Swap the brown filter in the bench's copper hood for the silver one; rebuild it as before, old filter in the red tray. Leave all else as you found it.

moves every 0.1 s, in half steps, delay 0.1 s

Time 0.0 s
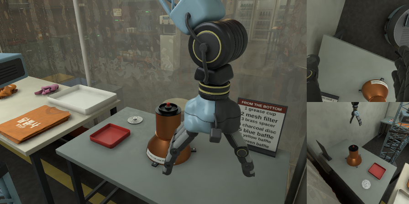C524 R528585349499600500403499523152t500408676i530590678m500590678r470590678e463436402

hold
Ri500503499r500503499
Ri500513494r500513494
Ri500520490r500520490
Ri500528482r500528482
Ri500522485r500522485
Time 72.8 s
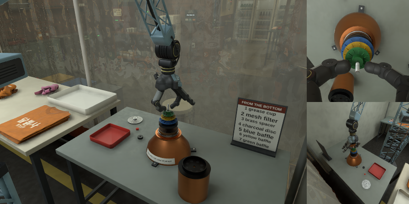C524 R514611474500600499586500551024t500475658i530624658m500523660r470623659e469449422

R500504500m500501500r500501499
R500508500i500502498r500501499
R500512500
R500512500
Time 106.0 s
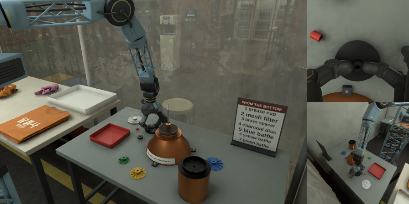C524 R494667524502600502586497550016t500479657i530595677m500518659r470595676e465499468

Rm500501500
Rt500499500
Rm500500499
Rt500497499m500502499
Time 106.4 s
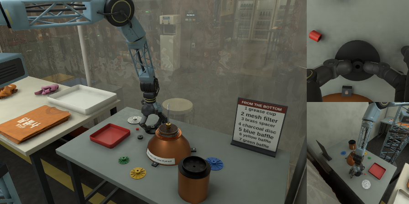C524 R494667524503600502586497550020t500477657i530595677m500520660r470595676e465500468

Rt500497499
Rt500497499m500502499
Rt500499500i500510495m500502500r500510495
Rt500500501i500517491r500519489
Ri500521487m500501501r500520488
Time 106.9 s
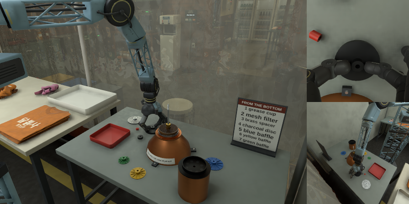C524 R494667524503600502586497550025t500474656i530596676m500522659r470596675e465500468

Ri500519487r500519487
Rt500500501i500512491r500513490
Ri500508493
Ri500504496r500505496
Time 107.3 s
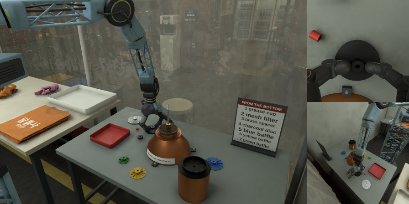C524 R494667524503600502586497550026t500474657i530620661m500523660r470620661e465500468

R498494499i500503497
R500482500i500503497
R502460497498500499500i500503497
R503434490497500498500i500503497e500440493
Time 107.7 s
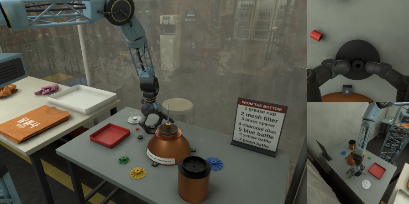C524 R494666524503600502586497550026t500474658i530620661m500523660r470625657e465498468

R507418474491500495500t500496500i500503497m500504500
R516414451485500493500t500493500i500503497m500507500
R521416435479500492500t500490500i500506494m500510500
R525416428476500490500t500489505i500507494m500511505
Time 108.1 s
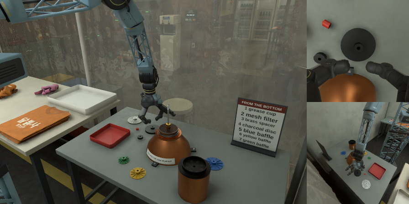C524 R496651519506600497586496551031t500472658i530618663m500526660r470625657e463483468

R522416429476500490500t500488510m500512510e471422508
R523416427476500490500t500487514i500503497m500512514e472426504
R524418426476500490500t500488514i500503497m500509513e472432504
R525418428474500489500t500488509m500510508e468436506
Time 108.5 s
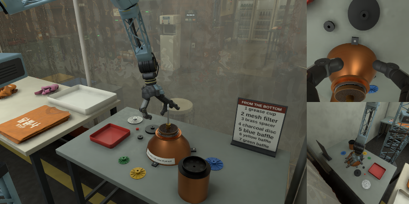C524 R500635504513598483586497551060t500458667i530623659m500541670r470625657e457467469

R523420432476502490500t500489505i500505496m500510504
R521426435477502491500t500489501m500511501
R518450443481500493500t500489500m500512501
R515484456487500494500t500491499i500501499m500510500
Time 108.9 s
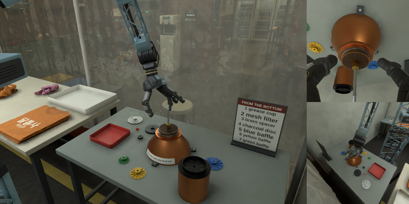C524 R505619490520593468586499551087t500443677i530624658m500554678r470625657e452454469

R514512469490500497500
R512524479
R507520488
R501512494
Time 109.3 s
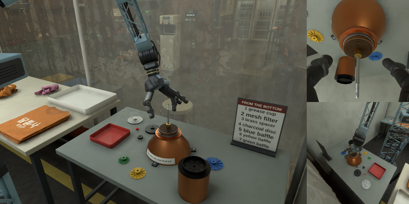C524 R508618483522590462586500551105t500435676i530625657m500563678r470625657e451455470

hold
R500500500
hold
hold
hold
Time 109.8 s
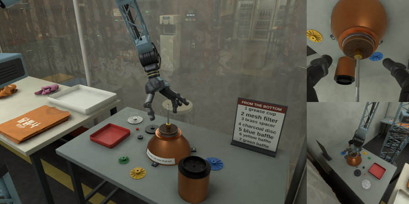C524 R509620482522590462586500551106t500434676i530625657m500563678r470625657e451456471

R502510497
R505522491
R511544481
R516558474e522546499
R515564472e524552498
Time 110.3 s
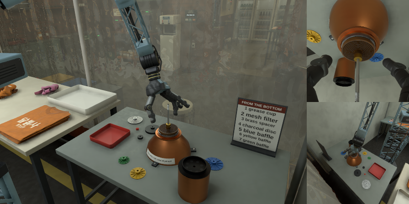C524 R510624480522590462586500551106t500434676i530625657m500563678r470625657e453460471

R515554476
R509538485
R503524490
R502512497
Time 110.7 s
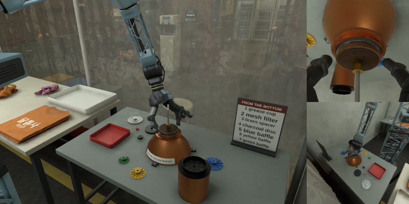C524 R513635475522590462586501551106t500434676i530625657m500563678r470625657e457469471

hold
R500500500
Rt500506500m500498500
Rt500509500m500495500
Rt500507500m500491500
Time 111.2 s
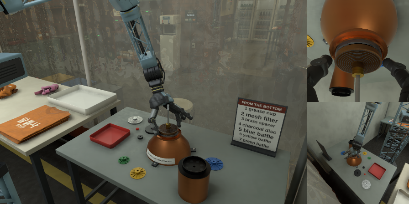C524 R513636475522590462586500551105t500435676i530625657m500563678r470625657e457470471

Rt500504500m500490500
Rt500506500m500495500
Rt500502501i500499501m500490500r500499501
Rt500517499i500495504m500468496r500494505
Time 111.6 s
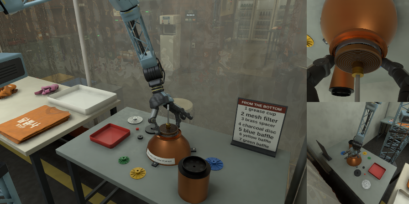C524 R513636475522590462586500551092t500442676i530625657m500557678r470625657e457470471

Rt500531496i500493506m500447487r500493506
Rt500536494i500493506m500443484r500492506
Rt500540492i500492506m500441481r500492506
Ri500492506r500492506
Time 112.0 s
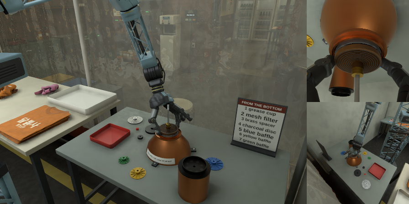C524 R513636475522590462586500551087t500444676i530618663m500554678r470617663e457470471

Rt500537493i500492506m500442482r500492505
Rt500535494i500492505m500443483r500492505
Rt500534494i500492505m500445484r500492505
R498496499t500532495i500493504m500447486r500492505
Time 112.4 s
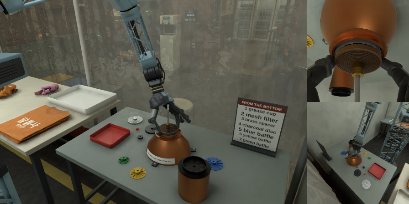C524 R513636475523590462586500551087t500444676i530608670m500555678r470607670e457470471

R498490499i500493504m500448486r500492505
R498480499i500494503r500493504
R498468499
R498458499i500496502
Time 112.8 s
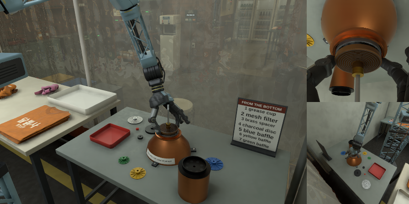C524 R513635475522590462586500551087t500444676i530600674m500555678r470599675e457469471

R499448502i500496502
R500452500503500502500
R500462500509500505500
R499472497512500507500
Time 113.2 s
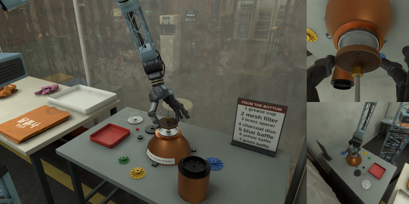C524 R513627475522591464586500551087t500444676i530596676m500555678r470597676e455462469

R502472497515502509500t500537493i500498500m500442482r500499500e526470434
R500470496517502510500t500538493m500440481
R500470496520500510500r500499500
R500470496522500511500r500498500
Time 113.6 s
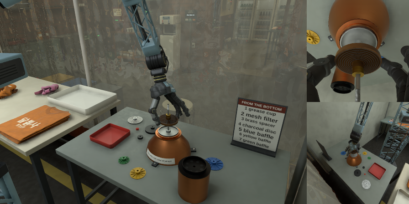C524 R513623475515595473586500551087t500444676i530594676m500554678r470596676e460456458

R500470496520500512500
R502468497519500511500
R500468496519500511500
R500470496519500511500
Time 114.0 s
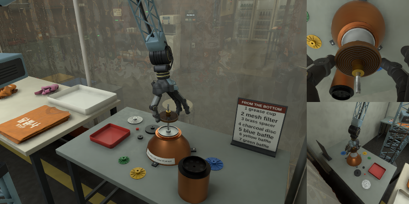C524 R513618474509599486586500551087t500444676i530594676m500554678r470594676e464452443

R501470494521500512500
R500470496515502509500
R499468497507502504500
R500468500497500498500
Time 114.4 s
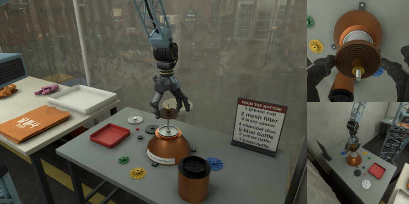C524 R513614474502600497586500551086t500444676i530594676m500554678r470594676e468450427

R499468502488500493500
R496468502485500491500
R496470502483500490500
R496468502486500492500e476480539
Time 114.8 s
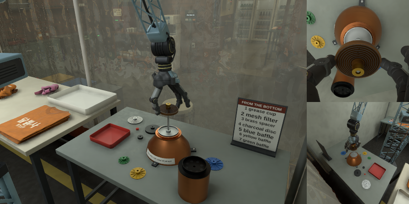C524 R513609474506599489586500551086t500444676i530594676m500554678r470594676e464445433

R497464501491500495500e482480517
R498454499
R498442499
R495438501498498499500
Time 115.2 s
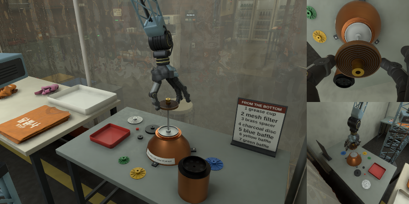C524 R513602474510598484586500551086t500444676i530594676m500554678r470594676e460440437

R491444504500496500500
R478474510499492502500
R467500515499486502500
R448524524500478500500
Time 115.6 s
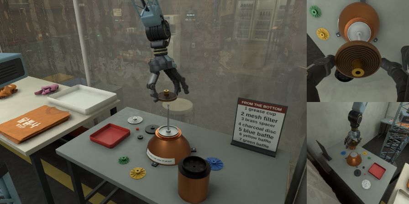C524 R510593475510598484584500554086t500444676i530594676m500554678r470594676e456433435

R429538532500472500500e488502535
R413548539500466500500e484506549
R408554543500462500500e481510561
R406556543500460500500e474512573
